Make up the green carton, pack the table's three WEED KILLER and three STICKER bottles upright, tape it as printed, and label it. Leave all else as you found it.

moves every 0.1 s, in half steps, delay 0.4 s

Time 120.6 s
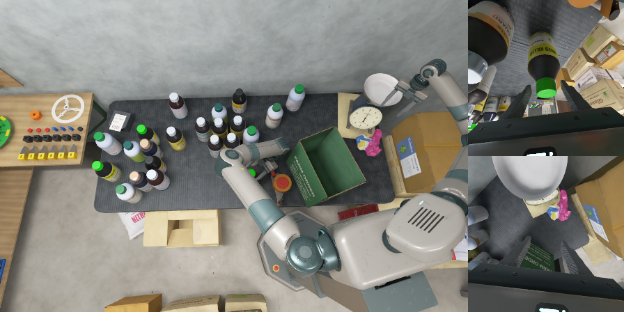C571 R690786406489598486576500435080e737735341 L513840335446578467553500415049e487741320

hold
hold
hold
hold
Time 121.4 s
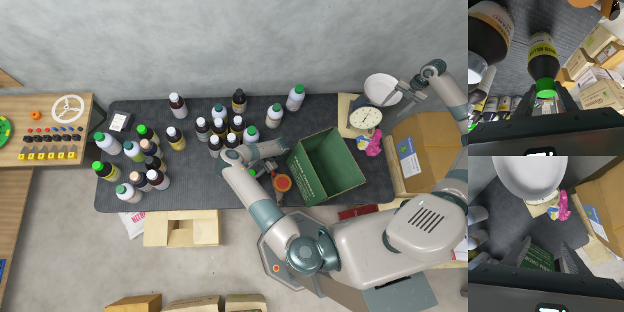C571 R690786406489598486576500435080e737735341 L513840335446578467553500415049e487741320

L501460498
L501450498e493468505
L501428498e490458506
L501408498e485444506
L501384498e483424506
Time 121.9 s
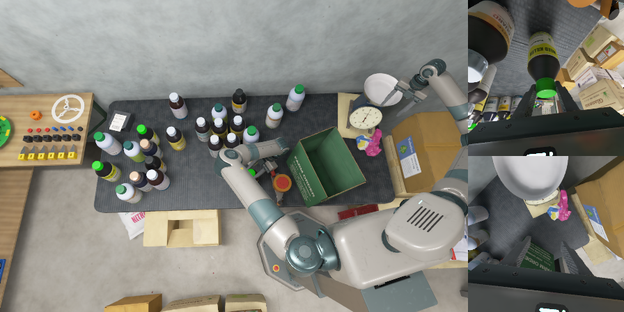C571 R690786406489598486576500435080e738735341 L513838335447578467552500415049e486740320

L501366498e485396510
L499354497e488384509
L499346497e494364510
L500344496e498364503
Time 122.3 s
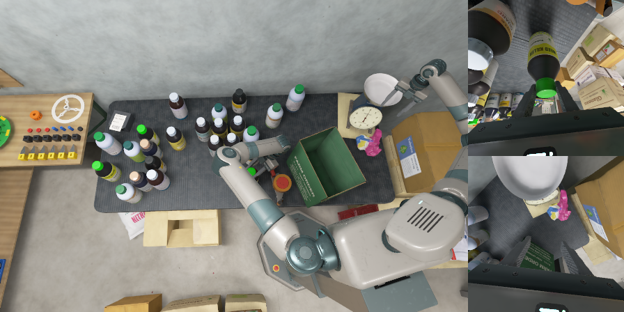C571 R690786406489598486576500435080e738735341 L513828335447578467552500415049e484732320

Re494500506 L500344496e501364498
L503346495e508354493
L507346495500498500500e510364490
L526352490500494500500e523374492
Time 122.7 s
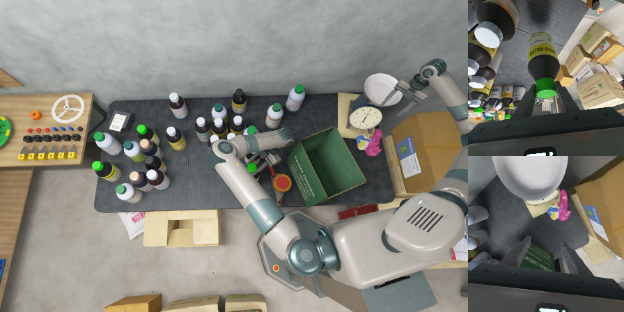C571 R690786406489598486576500435080e738735341 L513807335447578467552500415049e482713321

L546358482499488502500e540376497
L575374476499482502500e560388508
L597388470499476502500e569408516
L614400468500474500500e569432520
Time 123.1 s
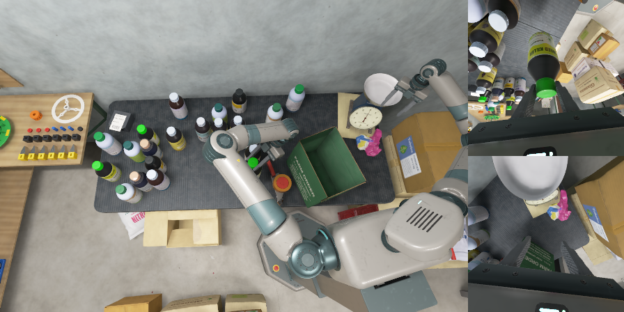C571 R690786406489598486576500435080e738735341 L513784335447578467553500415049e482692320

L620406466500472500500e571444521
L622408467500472500500e573446520
L622412467500472500500e577448518
L624414466500472500500e582450518
